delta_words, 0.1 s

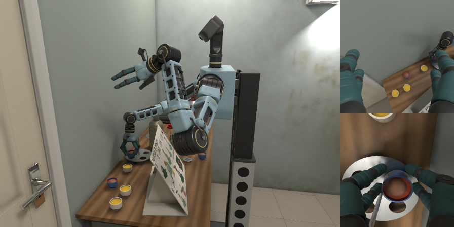R -251 626 1289, -2 99 -10, -98 0 18, 27, tips 19 -23 130, 19 20 129, -19 32 131, -19 -32 131. L -168 137 924, -74 50 45, 59 16 79, 112, tips 19 66 131, 19 -66 131, -19 -66 131, -19 66 131. Base. Camera 684, 0 28 96, 100 1 0

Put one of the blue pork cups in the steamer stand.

R down 5 open 1t500500500i500500500m500488497r500512497 L right 0 tipaway 0 B500500500
